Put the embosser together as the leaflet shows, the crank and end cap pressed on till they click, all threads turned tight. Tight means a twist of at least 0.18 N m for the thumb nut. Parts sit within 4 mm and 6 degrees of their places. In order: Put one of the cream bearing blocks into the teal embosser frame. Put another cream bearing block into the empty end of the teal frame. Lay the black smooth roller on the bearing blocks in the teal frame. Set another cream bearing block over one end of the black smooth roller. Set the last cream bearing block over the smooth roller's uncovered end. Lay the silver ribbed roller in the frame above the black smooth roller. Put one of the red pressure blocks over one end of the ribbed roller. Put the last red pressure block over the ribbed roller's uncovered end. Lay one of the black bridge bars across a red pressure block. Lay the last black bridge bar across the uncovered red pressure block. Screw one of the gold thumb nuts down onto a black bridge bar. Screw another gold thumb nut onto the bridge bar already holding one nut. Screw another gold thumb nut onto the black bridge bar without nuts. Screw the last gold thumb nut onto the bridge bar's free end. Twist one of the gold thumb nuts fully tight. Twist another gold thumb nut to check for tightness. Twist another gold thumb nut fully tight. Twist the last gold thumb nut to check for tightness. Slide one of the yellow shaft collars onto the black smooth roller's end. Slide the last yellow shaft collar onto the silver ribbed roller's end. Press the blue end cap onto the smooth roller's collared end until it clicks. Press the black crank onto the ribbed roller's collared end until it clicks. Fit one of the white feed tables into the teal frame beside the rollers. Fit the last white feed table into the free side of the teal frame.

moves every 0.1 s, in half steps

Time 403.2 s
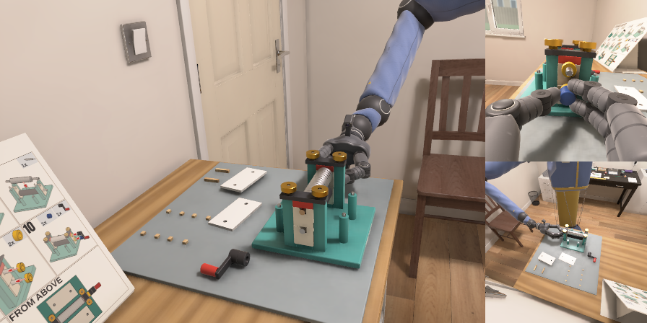C523 R537588438457508410410499543009t500482675i515511678m485516677e636519584

Ri500477489m500481492
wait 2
R498498490t500514494i500488495m500490496
R500498494t500499500i500499500m500499500
Rt500499500i500501500m500501500
R502496494t500498500i500502500m500503500
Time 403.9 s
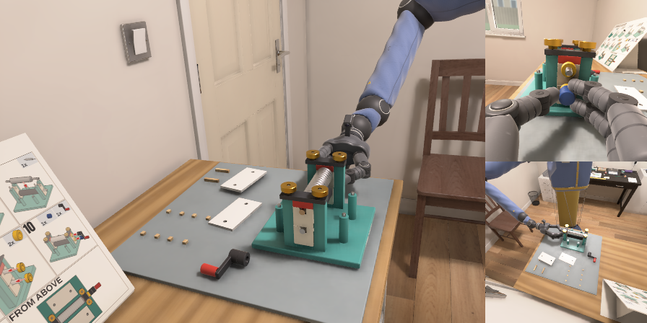C523 R537588438457508410410499543012t500480676i515512678m485517677e636519584

R502496494t500497500i500503500m500504500
Rt500493500i500511500m500507501
Rt500493501i500515500m500508501
Rt500497501m500506501
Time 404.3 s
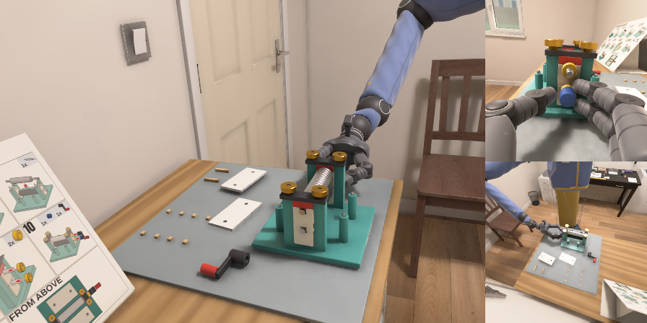C523 R537588437458508410409499542027t500473676i515521678m485524677e636519583

Ri500505500m500502501
hold
Ri500498500
R502496500
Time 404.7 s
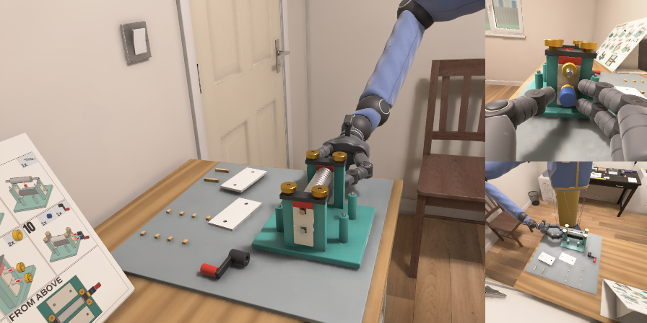C523 R537588437458508410409499543031t500473677i515527678m485526678e636519584

Ri500499500
hold
hold
R516498532t500491500i500508500m500508500
R530496564504500502500t500483500i500517500m500516500e552466526
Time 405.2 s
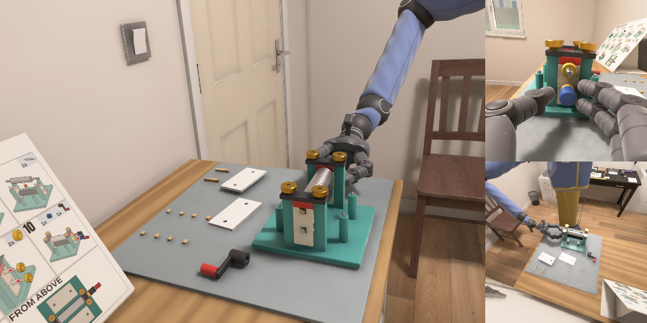C523 R538588440458508410409499543033t500471677i515527678m485527678e639518585

R532480576516498506500t500476500i500524500m500523500e566438536
R522462564530496508500t500481500i500520500m500520500
R496450526544494510500e542440522
R476440484550490514500e500456506
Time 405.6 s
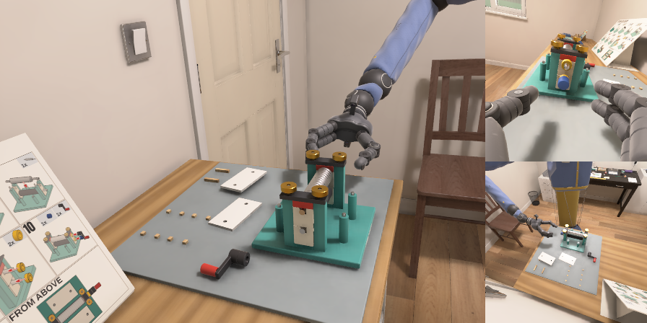C523 R542582453458523412409486539081t500448677i515551678m485551678e650505591

R460430456550486514500e462468494
R452424444548486510500e432472484
R448422440546486508500e408470474
R448422440542486508500e392460464
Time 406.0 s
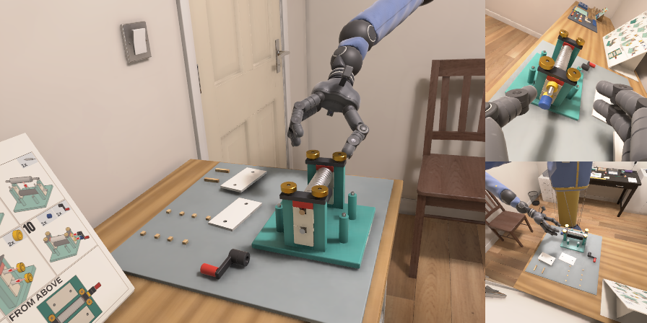C523 R532568443464549421408467522083t500446677i515552678m485552678e637499588

R448422438540484508500e378450452
R448424436542482508500
R448436436542482506500
R448448436540482504500
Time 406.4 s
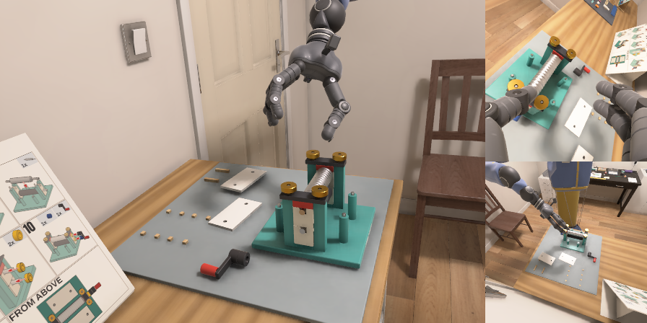C523 R520553431469569435409459499083t500446677i515552678m485552678e609487575

R448462434538480502500e370432404
R446476432536480500500e376428394
R446488432534480500500
R446502434532480500500
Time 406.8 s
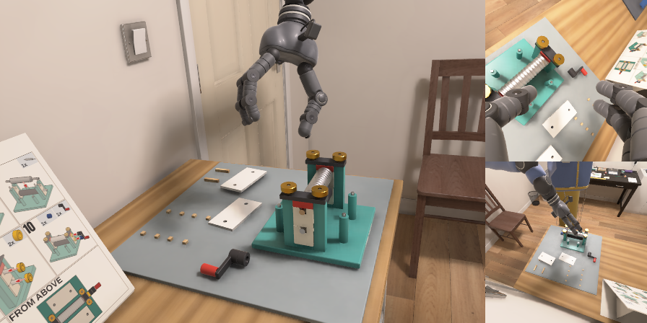C523 R508548418478584451411462475084t500446677i515552678m485552678e582472553

R448512434530480500500e408440378
R448520434530482500500e416440372
R448520434530480498500e421454366
R448524436528480498500e427468360
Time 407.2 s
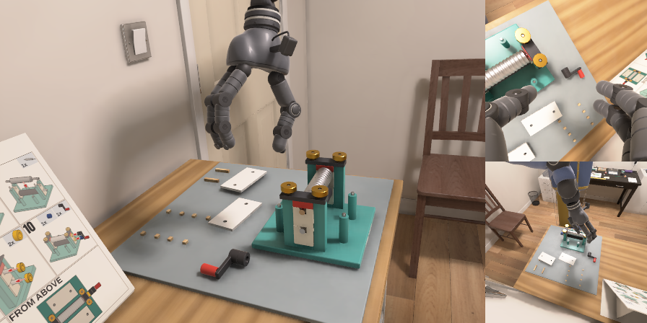C523 R496552404486593467416471454084t500446677i515552678m485553678e563460526

R452528444530478496500e437470360
R460528450530476496500e445472354
R464532452530476494500
R464548452528476494500
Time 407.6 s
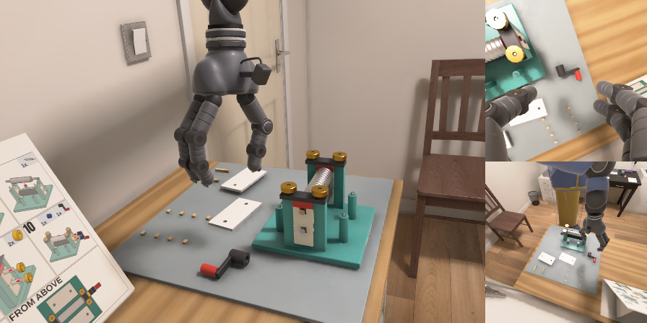C523 R486559394495599486425487435084t500446677i515552678m485553678e551454495

R466568454526478494500e465514352
R478590470520484496500e476524384
R492598488512492498500e482544428
R502594500504496500500e486556470
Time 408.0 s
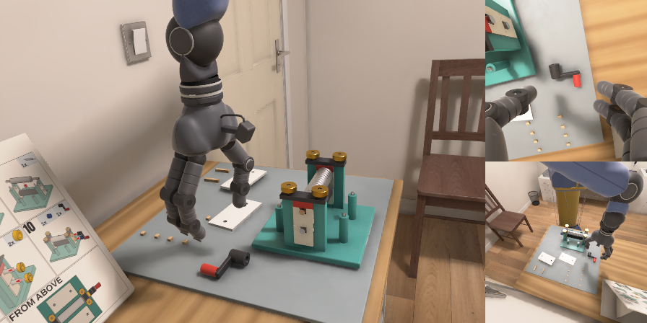C523 R480577388500600500433500426084t500446677i515552678m485553678e545458471

R504582502e490554488
R504548500
R504516496
hold
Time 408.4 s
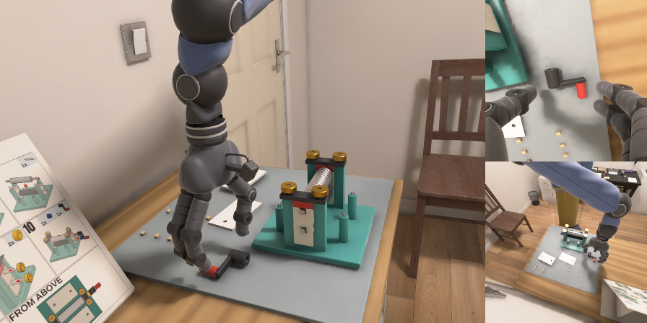C523 R481588388500600500434500425084t500446677i515552678m485553678e543465470

hold
R502516498t500503500i500497500m500497500
R504532498t500505500i500495500m500495500
R504538498t500505500
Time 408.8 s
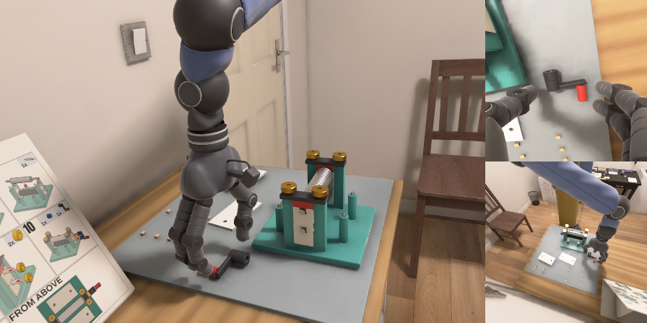C523 R481592388500600500434500425079t500449677i515550678m485550678e543468469

R504530498t500505500i500495500m500495500
R504516498502500502500t500505500i500495500m500495500
Rt500505500i500495500m500495500
Rt500505500i500495500m500501500
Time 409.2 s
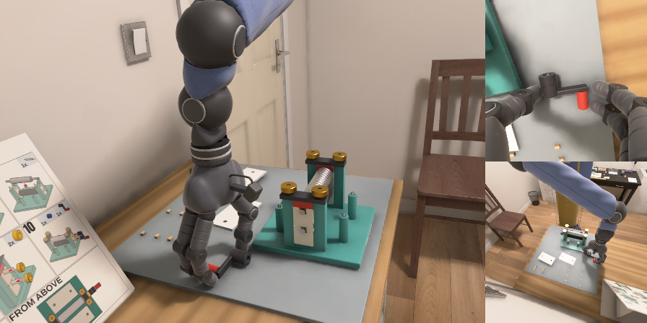C523 R481596388499600501434500425068t500454677i515545678m485545678e543470469

Rt500501500i500495500
R502498498t500499500i500495500
Rt500499500i500495500
Ri500495500
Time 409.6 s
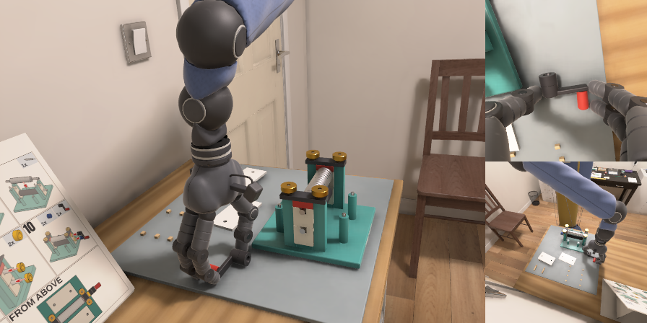C523 R481596388499600501434500425067t500454677i515540678m485547678e543470469

Rt500506499i500496499m500496499
Rt500519496i500488497m500486498
Rt500529492i500480495m500478496
Rt500531491i500476494m500477496
Rt500531491i500474493m500476495
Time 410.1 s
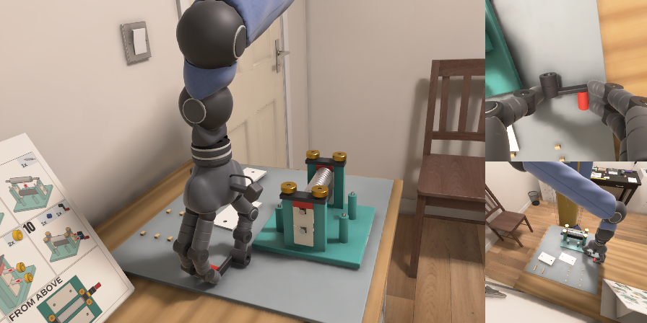C523 R481596388499600501434500425061t500459676i515539678m485544678e543470469

hold
Rm500476495
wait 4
R502498496
hold
hold
hold
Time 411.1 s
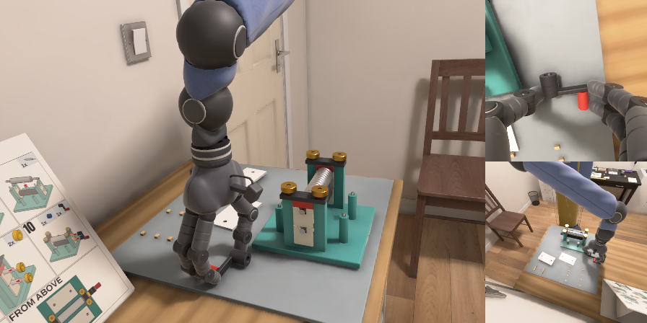C523 R481596388499600501434500425060t500459676i515539678m485544678e543470469

R502458498
R502420500500496500500e506454504
R504406502500480500500e510434504
R510416508500460500500
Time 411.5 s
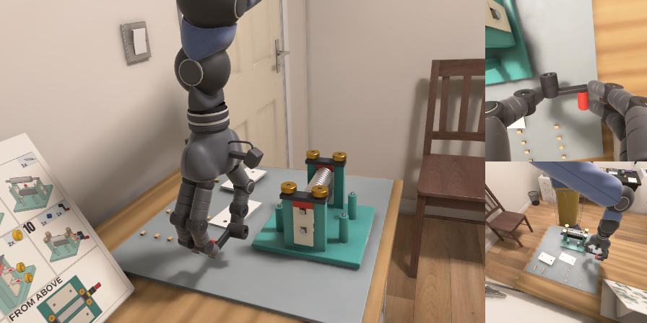C523 R481584388499600500439500421060t500459676i515539678m485544678e544461470

R520422520502444500500
R526428534502436500500
R526446532502434498500
R522464526502434498500e514456514
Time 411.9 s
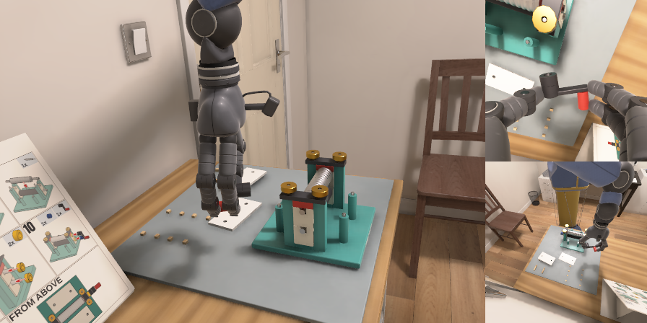C523 R486569394498600501480500402060t500459676i515539678m485544678e548447477

R522472524502432500500e516456516
R528472530502432500500e518456524
R534468536502432500500e522454532
R536464544502432500500e524454536
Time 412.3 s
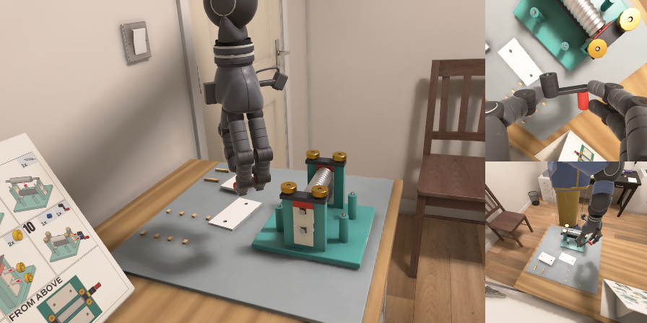C523 R492563402497600501537502407060t500459676i515539678m485544678e553436483

R540464546502432498500e528452538
R540464546502434498500
R538464544502434500500
R538466544502432500500
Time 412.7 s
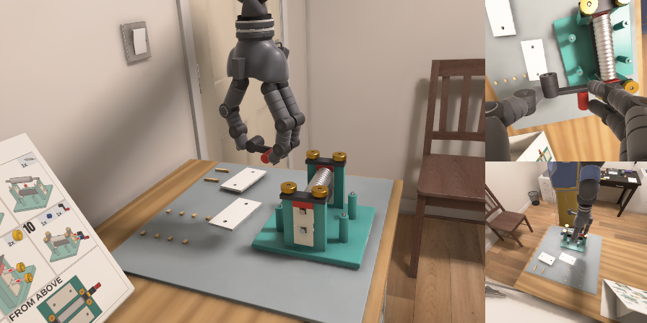C523 R501555412497600501578503437060t500459676i515539678m485544678e560425493

R538468544504432498500e532456530
R540472546504432498500e532462534
R540478544502432498500e524492554
R538486546502432500500e522502558
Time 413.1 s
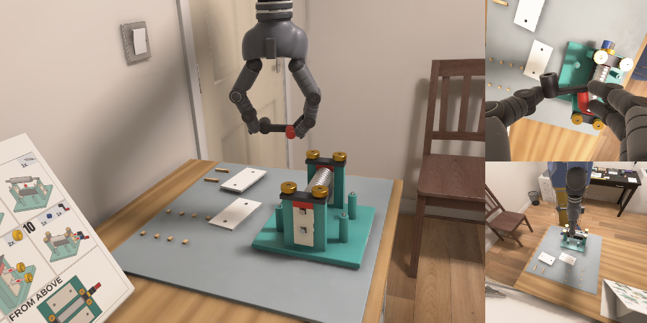C523 R509550423497600501599503485060t500459676i515539678m485544678e568417502

R538496548504432500500e522496548
R538500544504434498500e516512552
R540506542504434498500e516518554
R538512544504432500500e518512548
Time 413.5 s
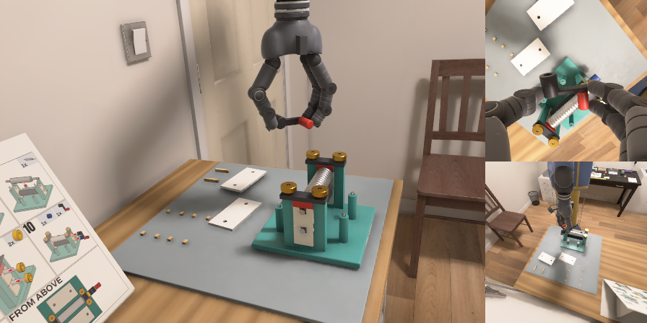C523 R516551432496600502596503529060t500459676i515539678m485544678e573418514

R538518542504432500500e514530556
R538524542504432498500e512534556
R538532546504432498500e512542558
R538532544504432500500e512546558
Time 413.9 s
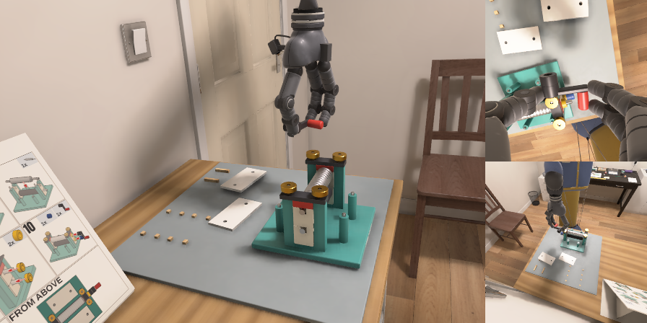C523 R524557442496600502569502572060t500459676i515539678m485544678e577424526

R540534542504432498500e514536552
R538532542504434498500e516526544
R538534542504434500500e518546556
R538534542504432500500e520548556
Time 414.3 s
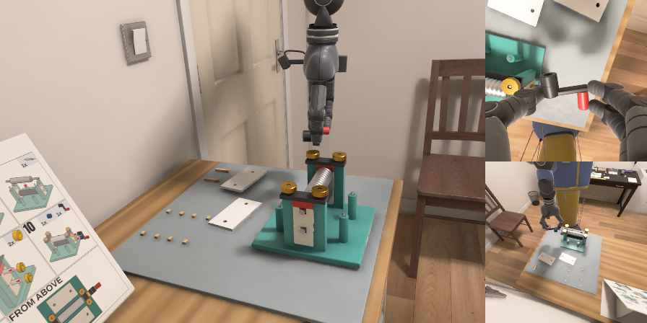C523 R532565452495600502525499597060t500459676i515539678m485544678e580432537

R534530538504432498500e520528544
R528524528504432498500e514534538
R522520520504432498500e512544540
R518518516504432500500
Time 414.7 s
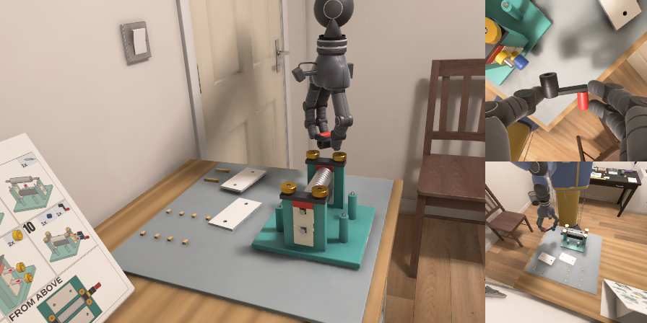C523 R538571459495600502473497596060t500459676i515539678m485544678e584439545

R518522510506432500500
R516524500506434500500
R502518478504438498500
R488510456504446498500e468498464
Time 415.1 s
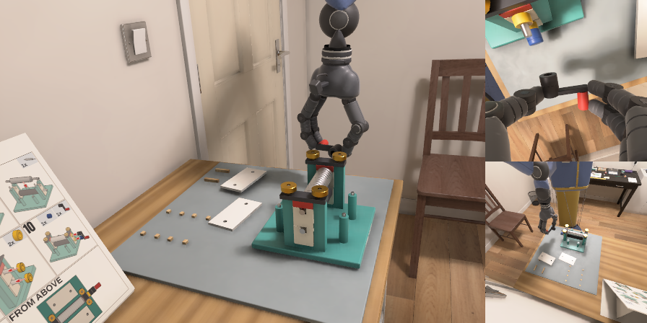C523 R540577457495600503427494568060t500459676i515539678m485544678e582442544

R478504438502468500500e458496446
R474498434e460498448
R484496458e478500472
hold
